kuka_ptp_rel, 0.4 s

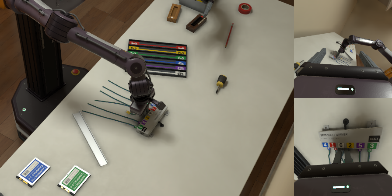R joints 101 11 -132 49 -52 46 -51, 653 -121 817, -3 26 -96, 18 -95 -26, 9. L joints 65 77 -60 97 -18 49 -77, 578 230 1097, 37 -93 -7, -83 -36 42, 110. Torso joints 625. Camera 1348 -1086 2309, -38 52 -76, 76 64 7

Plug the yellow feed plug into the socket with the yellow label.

R: PTP_REL {A1 -0.06, A2 -0.08, A3 -0.05, A4 -0.16, A5 0.02, A6 0.09, A7 -0.02}
R: GRIP(24.2)
L: PTP_REL {A1 0.03, A2 -0.05, A3 -0.02, A4 -0.06, A5 -0.04, A6 0.00, A7 -0.03}
